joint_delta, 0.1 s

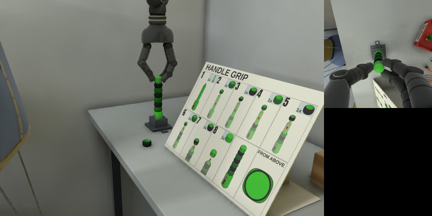R joints 147 -14 -128 103 -25 43 -158, 586 271 198, 0 0 -100, 98 20 0, 17, tips 0 -21 177, 15 18 178, -15 18 178. Torso joints 546. Camera 521 -776 431, 7 94 -32, 100 -8 0

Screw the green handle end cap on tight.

R500500500500500500500483t500525488i500481491m500480491
